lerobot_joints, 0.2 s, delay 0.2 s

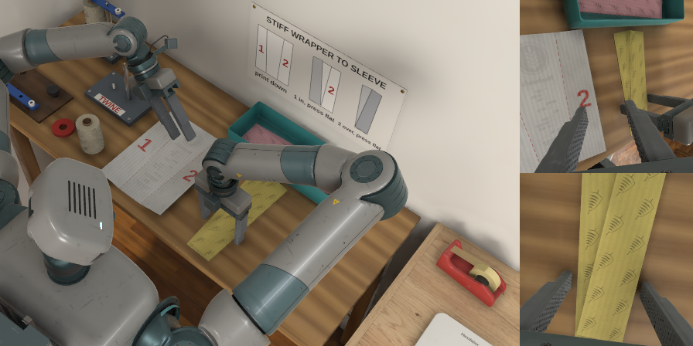R joints 111 16 -114 124 -82 64 -74, 442 -23 12, 0 0 -100, -8 -100 0, 94. L joints 84 54 -69 115 113 -76 57, 525 159 139, -4 -57 -82, -6 -82 57, 52. Torso joints 561. Base. Camera -210 -500 1340, 51 30 -81, 57 -82 5
{"right_j1.pos": 110.8, "right_j2.pos": 16.2, "right_j3.pos": -114.1, "right_j4.pos": 123.6, "right_j5.pos": -82.4, "right_j6.pos": 64.4, "right_j7.pos": -74.0, "right_grip.pos": 73, "left_j1.pos": 83.9, "left_j2.pos": 54.4, "left_j3.pos": -69.1, "left_j4.pos": 115.0, "left_j5.pos": 112.5, "left_j6.pos": -76.4, "left_j7.pos": 56.8, "left_grip.pos": 41, "t1.pos": 561.5, "forward.pos": 0.0, "left.pos": 0.0, "turn_left.pos": 0.0}

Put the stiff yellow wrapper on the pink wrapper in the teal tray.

{"right_j1.pos": 110.6, "right_j2.pos": 16.0, "right_j3.pos": -114.3, "right_j4.pos": 123.5, "right_j5.pos": -82.5, "right_j6.pos": 64.4, "right_j7.pos": -74.0, "right_grip.pos": 69, "left_j1.pos": 83.9, "left_j2.pos": 54.5, "left_j3.pos": -69.1, "left_j4.pos": 114.9, "left_j5.pos": 112.6, "left_j6.pos": -76.5, "left_j7.pos": 56.7, "left_grip.pos": 41, "t1.pos": 561.3, "forward.pos": 0.0, "left.pos": 0.0, "turn_left.pos": 0.0}
